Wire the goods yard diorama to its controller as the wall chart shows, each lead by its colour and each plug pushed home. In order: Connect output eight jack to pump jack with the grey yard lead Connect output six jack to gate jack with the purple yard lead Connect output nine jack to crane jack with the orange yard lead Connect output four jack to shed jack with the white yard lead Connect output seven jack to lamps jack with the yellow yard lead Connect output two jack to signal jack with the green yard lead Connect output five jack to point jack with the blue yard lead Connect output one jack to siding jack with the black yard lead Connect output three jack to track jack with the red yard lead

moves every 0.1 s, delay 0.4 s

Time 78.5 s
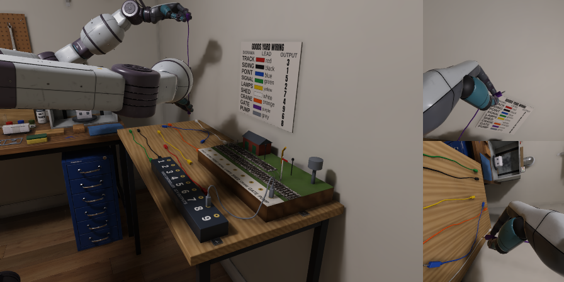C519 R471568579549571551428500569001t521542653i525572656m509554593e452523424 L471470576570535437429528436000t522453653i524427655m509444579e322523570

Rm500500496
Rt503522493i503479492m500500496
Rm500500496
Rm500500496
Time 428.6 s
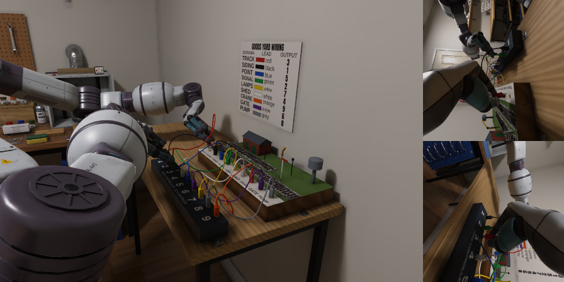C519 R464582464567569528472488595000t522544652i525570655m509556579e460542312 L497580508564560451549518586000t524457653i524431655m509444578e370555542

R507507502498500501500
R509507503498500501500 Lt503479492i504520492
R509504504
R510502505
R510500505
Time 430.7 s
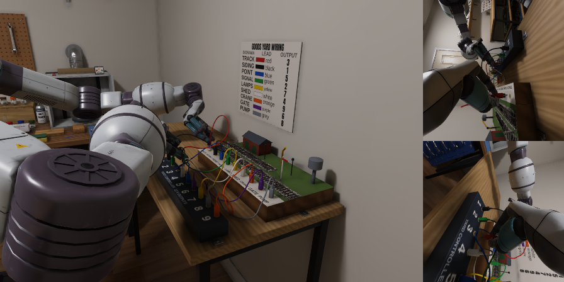C519 R474582468566570527472490595000t521544652i524570655m509556579e463538316 L497580508564560451549518586000t523457653i527431655m509444578e370555542

hold
hold
hold
hold
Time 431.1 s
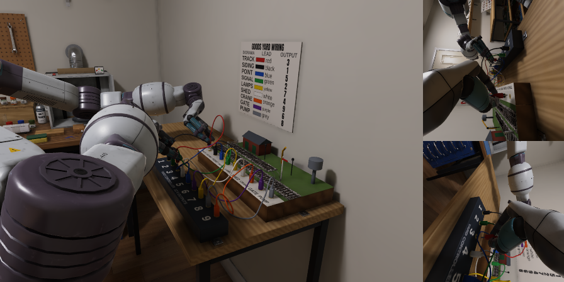C519 R471581466566570527472490595000t521544652i524570655m509556579e462539315 L497580508564560451549518586000t523457653i527431655m509444578e370555542

L500501499502500496500
L501502497504500493500
L500503498504500495500
L500504500
L500505501
L500507500
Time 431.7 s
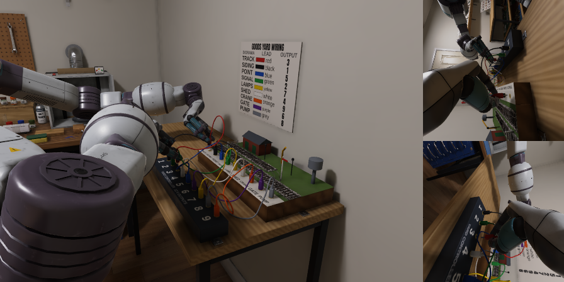C519 R471581467566570527472490595000t521544652i524570655m509556579e462539315 L498580508566558452549514586000t523457653i527431655m509444578e369556542

L500506500
L500505500
Lt505480493
hold
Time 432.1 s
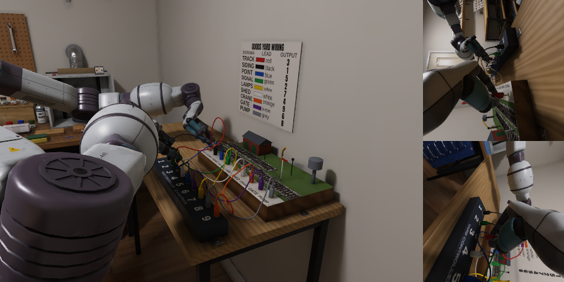C519 R471581466566570527472490595000t521544652i524570655m509556579e462539315 L498582508568558454550511586000t523457653i527431655m509444578e368557542

hold
hold
hold
L501502501499500500500t506472489i503529487
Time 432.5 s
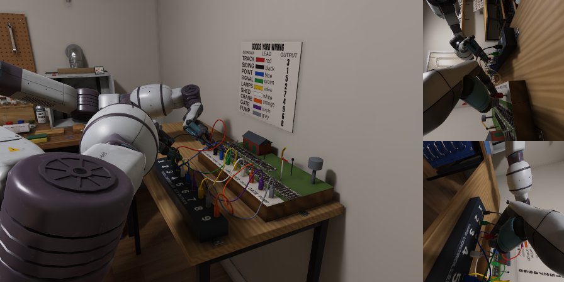C519 R470581466566570527472490595000t521544652i524570655m509556579e462539315 L498583507568558454550511586000t523456652i527431655m509444578e368558542

L501502501498500500500t507470487i504531485e500499500
Lt507469487i504532485
L500502500
L500502500
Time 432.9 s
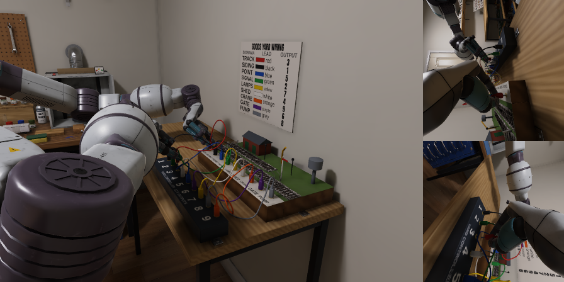C519 R471581466566570527472490595000t521544652i524570655m509556579e462539315 L498583507568557454550511586000t523457652i527431655m509444578e368558542

R500500500 L500503500
L501505500
L501508501
L502509501
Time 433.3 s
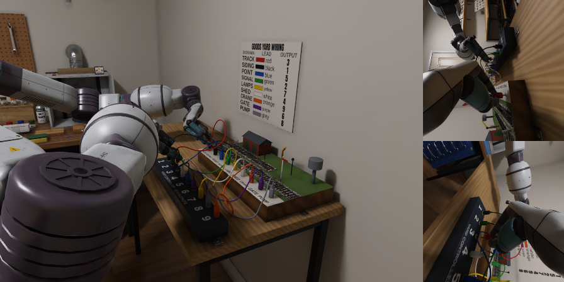C519 R471581467566570527472490595000t521544652i524570655m509556579e462539315 L498583508568557453550512586000t522457653i525431655m509444578e368557542

L502509501
L502511501
L502512501
L502513501
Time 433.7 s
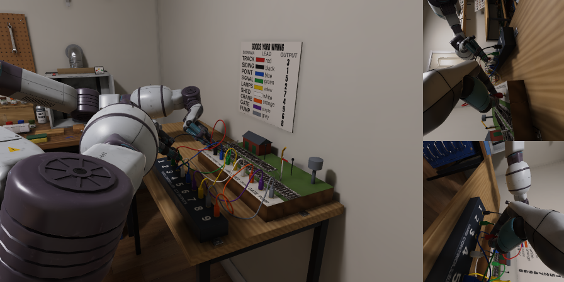C519 R470581466566570527472490595000t521544652i524570655m509556579e462539315 L498584508568556453550512586000t522456652i525431655m509444578e369558541

L502514501t504470488i506533484
hold
hold
hold
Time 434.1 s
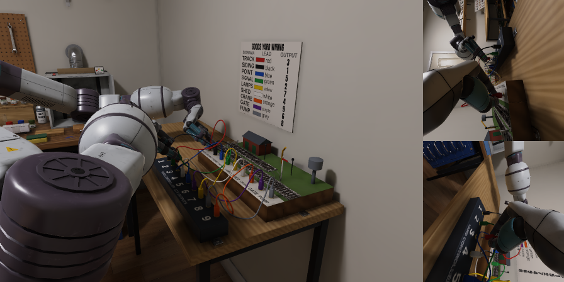C519 R470581466566570527472490595000t521544652i524570655m509556579e462539315 L498585508568556453550512586000t521456652i525431655m509444578e369558541

L503509500
hold
hold
L502504499
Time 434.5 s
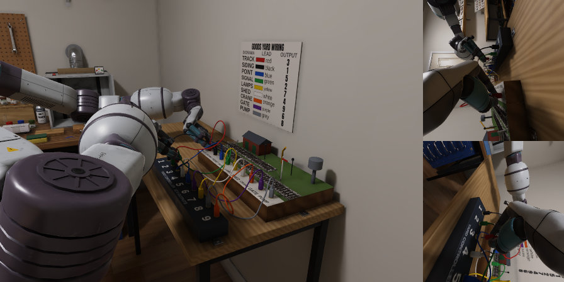C519 R470581466566570527472490595000t521544652i524570655m509556579e462539315 L498586508568556453550512586000t520455652i525430655m509444578e369559541

L500500498
L501499498
L501498499
hold
hold
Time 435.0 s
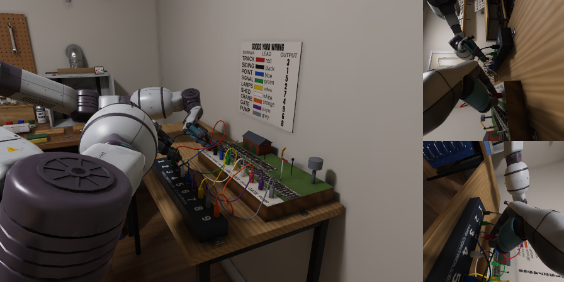C519 R470581467566570527472490595000t521544652i524570655m509556579e462539315 L497586508568557453549512586000t520456652i525431655m509444578e368559541

L501502499
L501505499t503476491i504525489
L500505499t501492498i501509497
Lt501500500i501500500
Lt501501500i501499500
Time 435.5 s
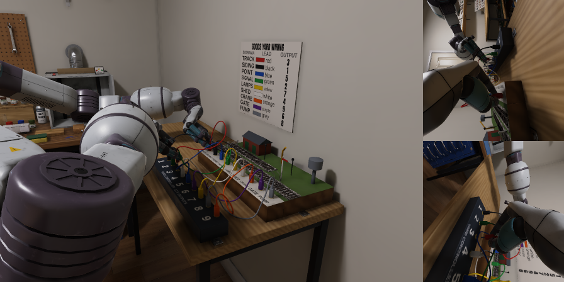C519 R471581467566570527472490595000t521544652i524570655m509556579e462538315 L497586508568557453550512586000t521456652i525431655m509444578e368559541

hold
L501503499t501501500i500500499
Lt502502500i500498500
Lt502507500i499491499m500501504
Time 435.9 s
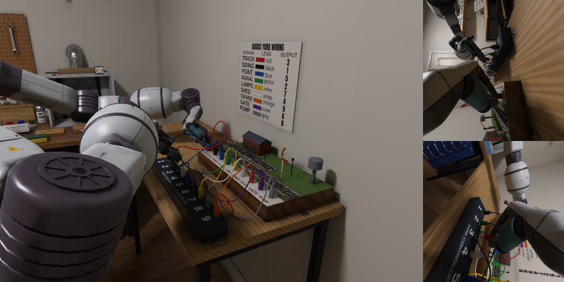C519 R470581467566570527472490595000t521544652i524570655m509556579e462539315 L497586508568557453549512586000t520457653i525429656m509444578e368559541

Lt502510500i498488499m500502508
Lt500507501i498492500m500502509
Lt500502500m500501509
Lt500498500m500500503
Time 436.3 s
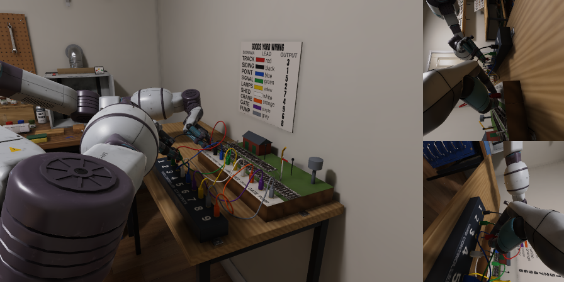C519 R471581467566570527472490595000t521544652i524570655m509556579e462539315 L498587508568557453550512586003t521460653i525428655m509444579e368559541

Lt500498500m500500503
Lm500500503
hold
hold
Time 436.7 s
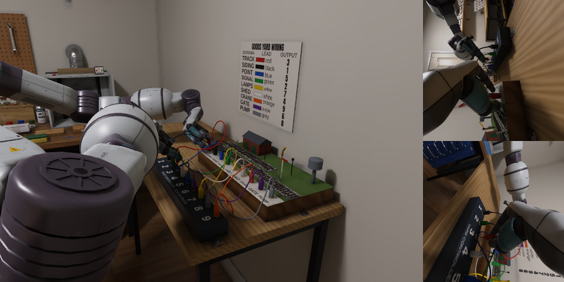C519 R471581467566570527472490595000t521544652i524570655m509556579e462539315 L498587508568557453550512586015t522467653i523418655m509446589e368559541

L491497507t500498500i500502500e491498508
L481494514t500497499i500505499e481497514
L473491523t500499500i500502500e474496517
L470488527t500498500i501503500e473495517
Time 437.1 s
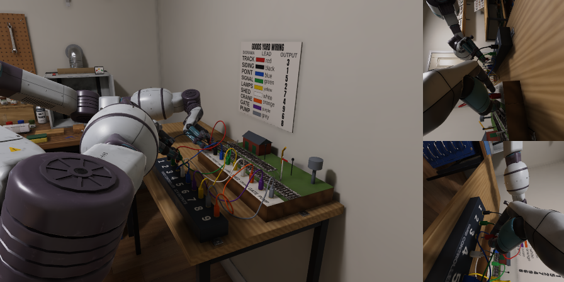C519 R471581467566570527472490595000t521544652i524570655m509556579e462539315 L498587508568557453550512586013t522466653i523418655m509446592e368559541

L474486528500496505500t500494499i501506499m500499498e475491518
L480485525501493511500t500501500i500500499m499499500
L485484522502491515500t499501500i499498500
L487482519502489516500
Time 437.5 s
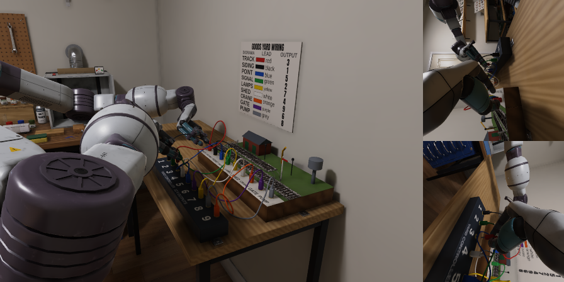C519 R470581467566570527472490595000t521544652i524570655m509556579e462538315 L487583516568557453549512586009t522464653i523421655m509446592e358557547

L487478511502489516500m500500501
L487475503502489516500
L491473494503489516500e494477512
L494474486502489516500
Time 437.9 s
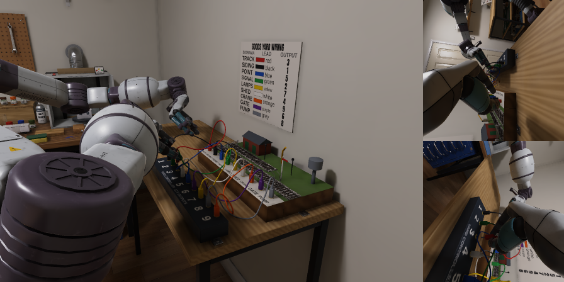C519 R471581466566570527472490595000t521544652i524570655m509556579e462538315 L480577526561570464534518592009t521463653i523422655m508445592e351551554

L496476481502489516500
L498479477502489516500
L501481475502489516500
L503485472502489516500
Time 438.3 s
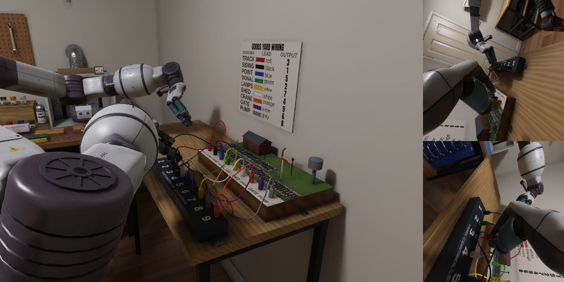C519 R470581467566570527472490595000t521544652i524570655m509556579e462539315 L475567525548584476513521597009t521463653i523421655m508445593e348542559

L505489471502489516500e519484497
L507493470502489516500e521484495
L509495470502489515500
L510498470502489515500
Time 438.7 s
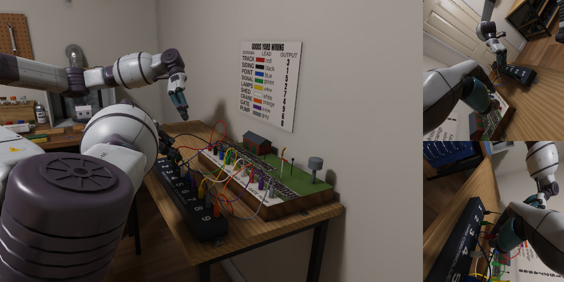C519 R471581467566570527472490595000t521544652i524570655m509556579e462539315 L474559515530594485492518598009t521463653i523421655m508445593e353535559

L510501471502489516500
L511502471502489515500
L512503470503490513500e527490486
L511504469502492511500e525491486
